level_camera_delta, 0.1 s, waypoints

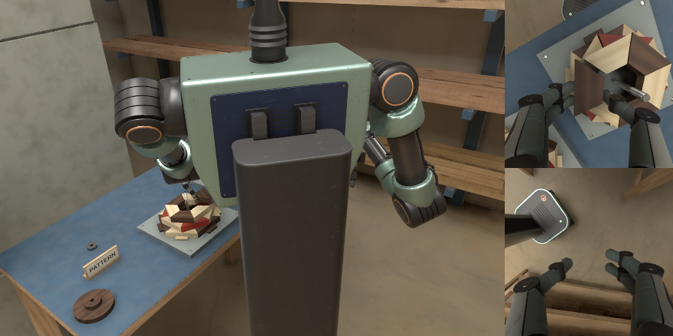R 265 701 1056, 0 100 0, 36 0 93, 48, tips 0 -33 146, 12 32 147, -12 32 147. L -225 772 1177, 7 98 -16, -92 0 -40, 36, tips 0 26 145, 12 -27 147, -12 -26 147. Base. Camera 883, -3 50 87, 100 6 0

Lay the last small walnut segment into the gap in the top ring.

R499500501499500500499t500501500i500500500m500500500 L503501499500500500485t500493498i500506499m500506499 B500500500
